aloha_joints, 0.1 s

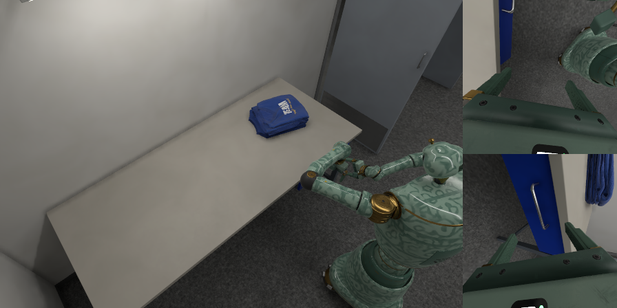R joints 70 16 -104 93 18 -70 21, 547 31 785, 77 30 -57, 53 19 82, 97. L joints 94 48 -92 113 117 -104 32, 453 206 909, -1 0 -100, -91 -41 1, 110. Torso joints 286. Base. Camera -384 996 2342, 62 -15 -77, -26 -96 -3
[1.640, 0.842, -1.606, 1.977, 2.044, -1.811, 0.556, 1.00, 1.223, 0.275, -1.809, 1.628, 0.317, -1.216, 0.374, 0.88, 0.286, 0.000, 0.000, 0.000]

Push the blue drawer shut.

[1.640, 0.841, -1.606, 1.977, 2.044, -1.810, 0.556, 1.00, 1.316, 0.345, -1.754, 1.774, 0.628, -1.352, 0.300, 0.94, 0.286, 0.000, 0.000, 0.000]
